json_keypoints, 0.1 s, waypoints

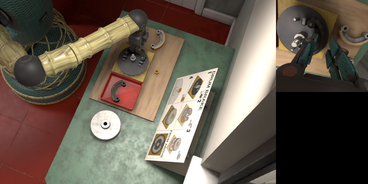R 685 93 107, 0 1 -100, -19 98 1, 31. Camera 1114 -612 1766, -17 29 -94, 85 53 1
{"arm": {"points": [685.2, 91.6, 227.5, 690.0, 67.3, 107.3, 680.3, 117.8, 107.6]}}

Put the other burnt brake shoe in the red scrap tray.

{"arm": {"points": [685.6, 89.4, 209.5, 691.2, 65.6, 89.2, 681.3, 116.0, 89.7]}}
